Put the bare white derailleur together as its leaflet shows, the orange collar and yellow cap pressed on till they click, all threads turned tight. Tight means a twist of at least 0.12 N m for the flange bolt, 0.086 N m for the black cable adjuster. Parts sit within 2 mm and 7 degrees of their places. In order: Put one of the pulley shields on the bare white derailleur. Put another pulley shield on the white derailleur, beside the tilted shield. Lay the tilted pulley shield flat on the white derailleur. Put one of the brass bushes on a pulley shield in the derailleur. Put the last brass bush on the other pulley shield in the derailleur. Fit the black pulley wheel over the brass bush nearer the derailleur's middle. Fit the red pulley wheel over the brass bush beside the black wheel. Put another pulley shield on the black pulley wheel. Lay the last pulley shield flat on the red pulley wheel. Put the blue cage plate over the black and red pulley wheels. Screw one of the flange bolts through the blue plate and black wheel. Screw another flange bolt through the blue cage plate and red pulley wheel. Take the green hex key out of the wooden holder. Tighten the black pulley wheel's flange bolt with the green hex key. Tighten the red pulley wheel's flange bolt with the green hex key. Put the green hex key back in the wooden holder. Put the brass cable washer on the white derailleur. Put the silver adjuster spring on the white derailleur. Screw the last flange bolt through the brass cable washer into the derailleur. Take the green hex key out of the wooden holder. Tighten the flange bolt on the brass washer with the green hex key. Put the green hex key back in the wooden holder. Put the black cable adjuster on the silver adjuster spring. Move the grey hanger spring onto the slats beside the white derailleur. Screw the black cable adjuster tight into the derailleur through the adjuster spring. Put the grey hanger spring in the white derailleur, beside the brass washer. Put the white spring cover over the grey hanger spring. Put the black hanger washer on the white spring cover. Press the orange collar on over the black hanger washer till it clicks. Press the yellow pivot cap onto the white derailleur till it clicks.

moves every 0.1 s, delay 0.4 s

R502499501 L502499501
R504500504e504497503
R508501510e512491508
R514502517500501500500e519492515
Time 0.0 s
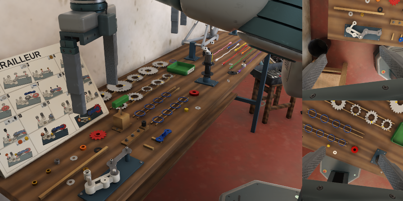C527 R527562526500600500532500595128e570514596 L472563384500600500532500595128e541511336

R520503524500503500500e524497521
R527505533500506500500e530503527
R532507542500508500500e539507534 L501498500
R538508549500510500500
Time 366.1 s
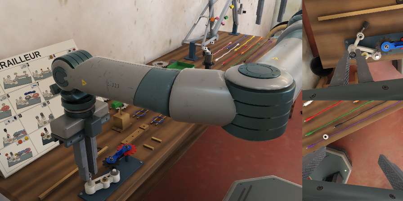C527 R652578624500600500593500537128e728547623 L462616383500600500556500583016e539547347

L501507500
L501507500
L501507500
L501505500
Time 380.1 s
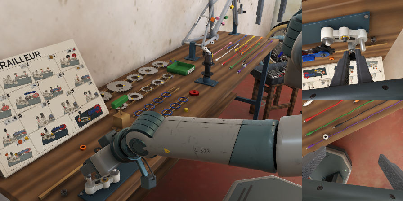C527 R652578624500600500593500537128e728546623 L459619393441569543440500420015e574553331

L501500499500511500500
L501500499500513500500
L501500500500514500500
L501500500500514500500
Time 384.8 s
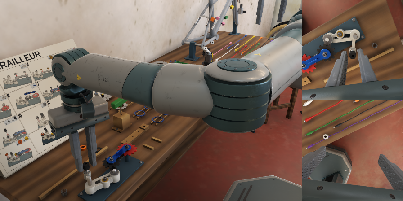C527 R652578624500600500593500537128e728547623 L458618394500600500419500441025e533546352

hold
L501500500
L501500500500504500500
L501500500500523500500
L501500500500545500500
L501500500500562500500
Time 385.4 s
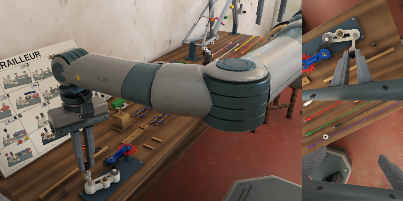C527 R652578624500600500593500537128e728547623 L458618394500600500419500441014e532546352

L501500500500569500500
L501500500500571500500
L501500500500572500500
L501500500500572499500
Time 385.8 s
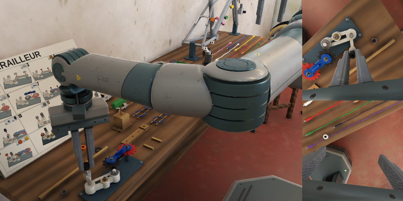C527 R652578624500600500593500537128e728547623 L458618394500600500403500476014e532546352

L500500500500572499500
L500500500500572500500
L500500500500572500500
L500500500500572500500
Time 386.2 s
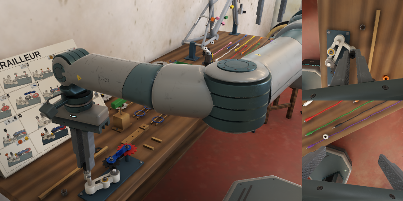C527 R652578624500600500593500537128e728547623 L458618394499600500411500545014e533546352

L500500500500572500500
L500500500500573500500
L500500500500573500500
L500500501500573500500
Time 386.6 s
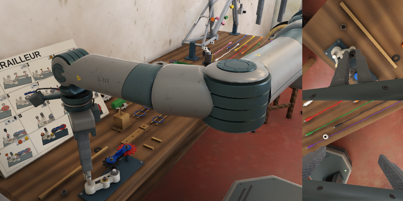C527 R652578624500600500593500537128e728547623 L458618394500600500472500596014e532547352

L500500501500572500500
L500500501500572500500
L500500501500572500500e500498500
L500500501500572500500
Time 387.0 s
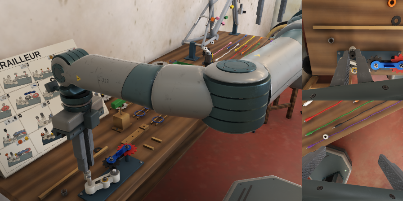C527 R652578624500600500593500537128e728547623 L458618394500600500561500580014e532547352

L501500501500572500500
L501500501500572500500
L501500501500573500500
L501500501500573500500
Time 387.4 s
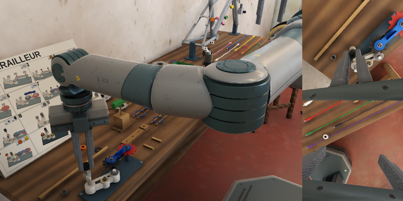C527 R652578624500600500593500537128e728547623 L458618394500600500598500520014e532547353

L501500501500573500500
L501500501500572500500
L501500501500572499500
L501500501500572499500
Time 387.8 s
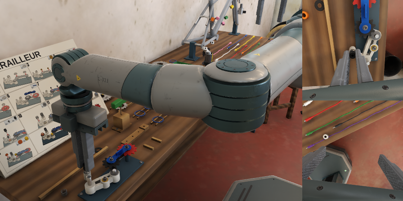C527 R651578623500600500593500537128e729546623 L458618394500600499575500434014e532546352

L501500501500569499500
L501500501500550500500
hold
hold
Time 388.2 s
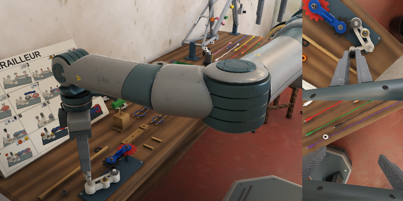C527 R652578623500600500593500537128e729546623 L458618394500600500513500401014e532547352

hold
hold
hold
L501499500500500500510
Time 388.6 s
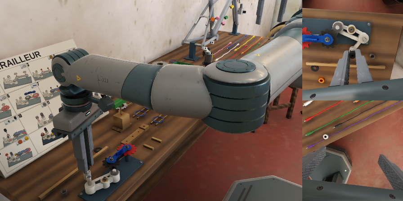C527 R652578623500600500593500537128e729546623 L458618394500600500461500408014e532547352

L501499500500500500508
hold
hold
L501499500500487500500
L501499500500465500500
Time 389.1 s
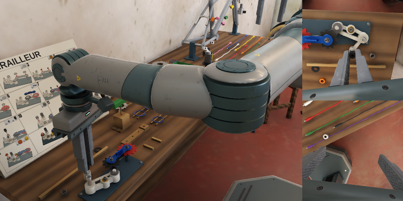C527 R652578623500600500593500537128e729546623 L458618394500600500460500408016e532547352

L501499500500444500500
L501499499500432500500
L501499499500428500500
L501499499500427501500
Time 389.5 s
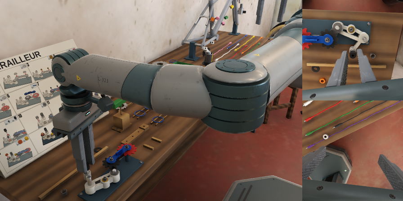C527 R652578624500600500593500537128e729546623 L458618394500600500462500408022e532547353

L501499500500427501500
L501499500500427501500
L501499500500427500500
L501499500500427500500
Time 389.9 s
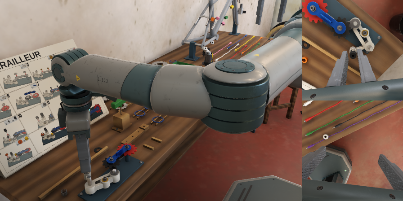C527 R651578624500600500593500537128e729546623 L458619394500600500529500404022e532547353

L501499500500426500500
L501499500500426500500
L501499500500426500500
L501499500500427500500
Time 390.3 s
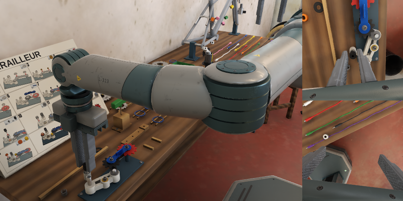C527 R652578624500600500593500537128e729546623 L458619394500600500590500457022e532547352

L501499500500427500500
L501499499500427500500
L501499499500427501500
L501499500500427501500
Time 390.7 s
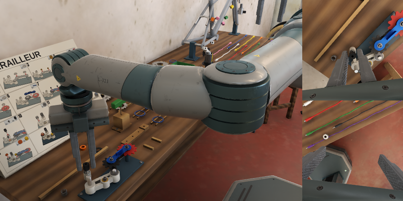C527 R652578624500600500593500537128e729546623 L458619394500600500592500539022e532547353

L501499500500426501500
L501499500501426500500
L500499500501426500500
L500499500501427500500
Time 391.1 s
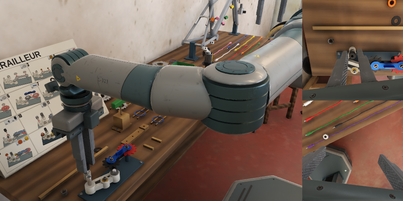C527 R651578624500600500593500537128e729546623 L458619394500600500524500597022e532547352

L501499500500427500500
L501499500500427500500
L501499500500427500500
L501499500500427500500
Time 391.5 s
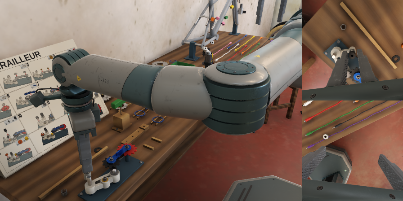C527 R652578624500600500593500537128e729546623 L458619394500600500443500582022e532547352

L501499499500426500500
L501499499500426501500
L501499499500439501500
L501499499500461501500
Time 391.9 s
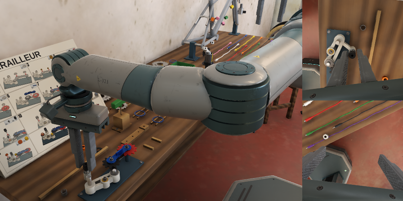C527 R652578624500600500593500537128e729546623 L458619394500600500403500524022e532548353

hold
L501498500
hold
hold
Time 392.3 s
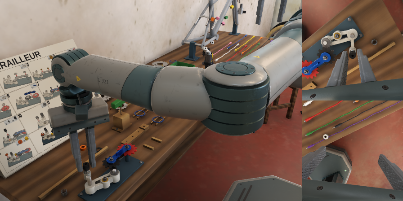C527 R651578624500600500593500537128e729546623 L458619394500600500416500446022e532548352

L501499500500500500478
hold
hold
hold
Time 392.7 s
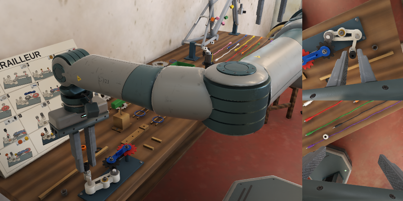C527 R652578624500600500593500537128e729546623 L458618394500600500426499433022e533547352

L501499500500513500500
L501499500500535500500
L501499500500556500500e498498501
L501499500500568499500
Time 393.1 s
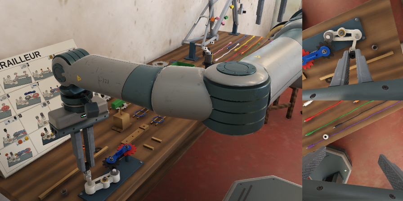C527 R651578624500600500593500537128e729546623 L458618394500600500426499433015e533547352

L501499500500572499500
L501499500500573500500
L501499500500573500500
L501499500500573500500
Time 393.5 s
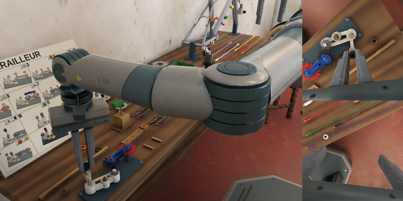C527 R651578623500600500593500537128e729546623 L458618394500600500405499468015e533547352

L501499500500574500500
L501499500500574500500
L501499500500574500500
L501499500500573500500
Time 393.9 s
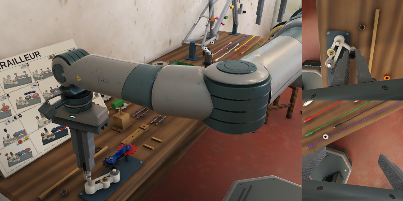C527 R652578623500600500593500537128e729546623 L458618394500600500418500557015e533547352

L501499500500573500500
L501499500499574500500
L501499500499574500500
L501499500500574500500
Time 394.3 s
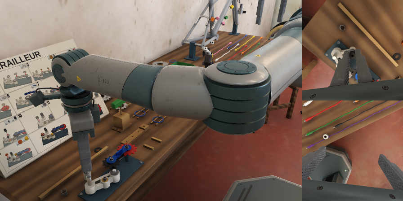C527 R652578623500600500593500537128e729546623 L458618394500600500477500597015e533547352

L501499500500573500500
L501499500500573500500
L501499500500573500500
L501499500500574500500
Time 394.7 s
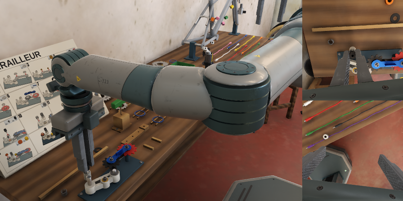C527 R651578623500600500593500537128e729546623 L458619394500600500565500576015e532547352

L501499500500574500500
L501499500500574500500
L501499500500573500500
L501499500500573500500
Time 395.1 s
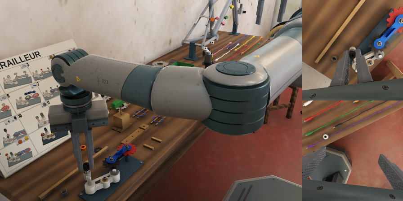C527 R651578623500600500593500537128e729546623 L458619394500600500599500513015e532547352

L501499500500573500500
L501499500500574500500
L501499500500574500500
L501498500500574500500
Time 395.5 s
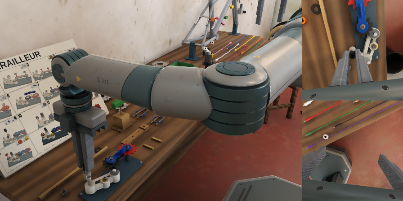C527 R651578623500600500593500537128e729546623 L458619394500600500576500435015e532548352

L501498500500561500500
L501498500500539500500e498501500
Le498499502
hold
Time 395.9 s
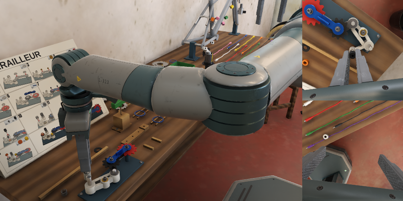C527 R651578624500600500593500537128e729546623 L458619394500600500503500400015e532548352

hold
hold
hold
L501498500500500500510
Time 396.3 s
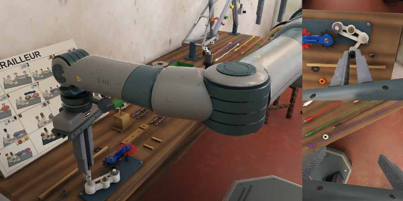C527 R651578623500600500593500537128e729546623 L458619394500600500459500409015e533547352

L501498500500500500507
L501499500500496500500
L501500500500478500500
L501500500500457500500
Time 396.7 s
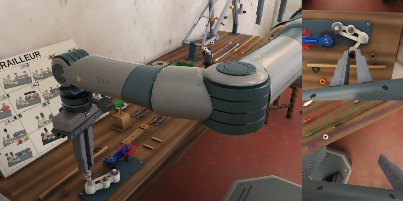C527 R651578623500600500593500537128e729546623 L458619394500600500459500409017e533547352

L501499499500441500500
L501499499500434500500
L501499499500432500500
L501499500500432500500
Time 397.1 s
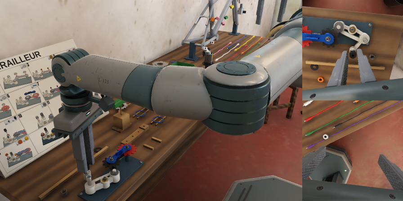C527 R652578624500600500593500537128e729546623 L458619394500600500471500404022e532547352

L501499500500432500500
L501499500500432500500
L501499500500431500500
L501499500500431500500
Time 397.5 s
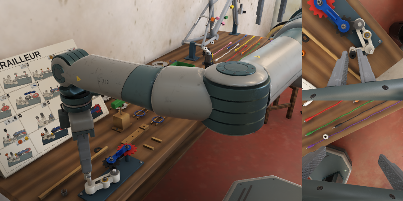C527 R652578624500600500593500537128e729546623 L458619394500600500551500414022e532548352

L501499500500431500500
L501499500500432500500
L501499500500432500500
L501499500500431500500
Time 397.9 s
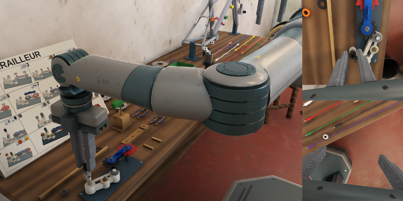C527 R652578624500600500593500537128e729546623 L458619394500600500594500465022e532548352

L501499499500431500500
L501499499500431500500
L501499499500432500500
L501499500500432500500
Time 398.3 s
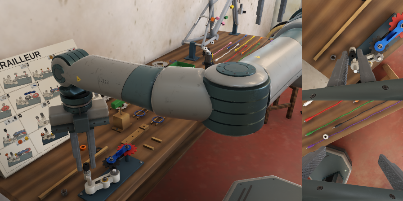C527 R652578624500600500593500537128e729546623 L458619394500600500591500541022e532548352

L501498500500431500500
L501499500500431500500
L501499500500431500500
L501499500500432500500
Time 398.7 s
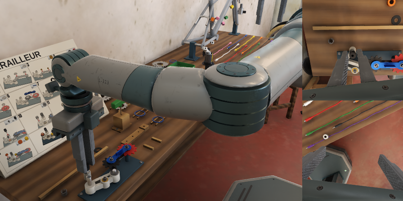C527 R652578624500600500593500537128e729546623 L458619394500600500535500594022e533548352

L501499500500432500500
L501499500500431500500
L501499500500431501500
L501499500500431501500
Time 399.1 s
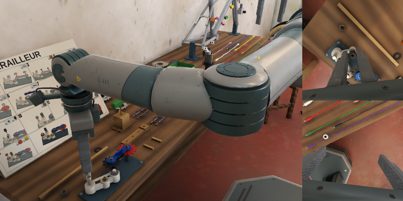C527 R652578624500600500593500537128e729546623 L458619394500600500450500587022e532548352

L501499500500432501500
L501499499500432500500
L500499499501431500500
L500499500501435500500
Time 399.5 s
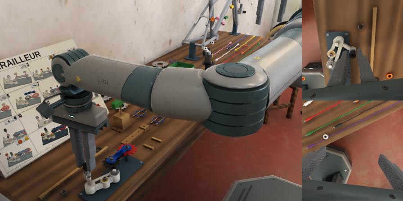C527 R651578624500600500593500537128e729546623 L458619394500600500404500527022e532548352

L501499500500453500500
L501499500500474500500
hold
hold
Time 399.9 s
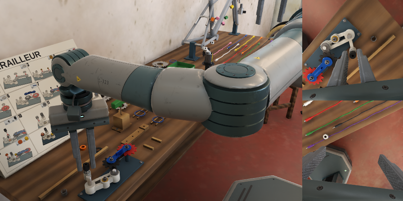C527 R651578624500600500593500537128e729546623 L458619394500600500413500452022e532548352

hold
L501499500500500501478
hold
hold
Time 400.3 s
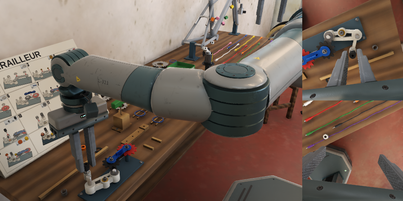C527 R652578624500600500593500537128e729546623 L458619394500600500426500433022e532548352

hold
L501499500500504500500
L501499500500524500500
L501499500500546500500
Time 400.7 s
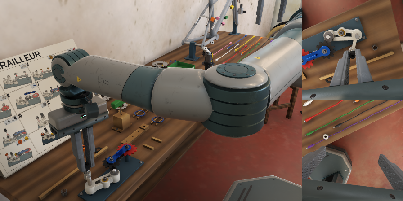C527 R651578623500600500593500537128e729546623 L458619394500600500426500433015e533548352

L501499500500563500500
L501499500500570500500
L501499500500573500500
L501499500500573500500e498498500
L501499500500574500500
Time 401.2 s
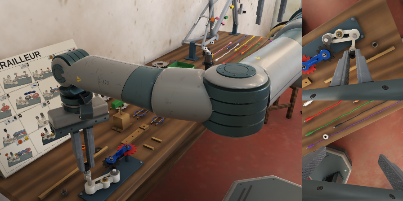C527 R651578623500600500593500537128e729546623 L458619394500600500413500450014e533548352

L501499500500573500500
L501499500500574500500
L501499500500573500500
L501499500500574500500
